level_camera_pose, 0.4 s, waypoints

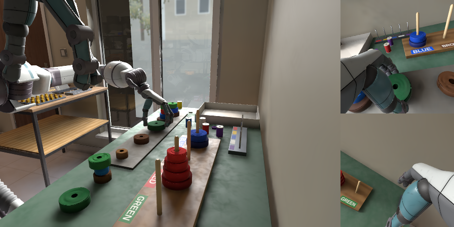R -174 32 315, 0 100 0, 94 0 -34, 119, tips 21 -14 152, 30 130 154, 6 130 155. L -73 351 1003, -5 94 -33, -99 0 13, 81, tips 22 -8 154, 30 -109 155, 6 -110 155. Base. Camera 1246, 0 29 96, 100 1 0
R456508329500600500594500466119t500500500i500500500m500500500 L482588501495594467401500513081t500500500i500500500m500500500 B500500500

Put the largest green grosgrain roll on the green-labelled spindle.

L483576482494594468402500519066t500483499i500512500m500509499
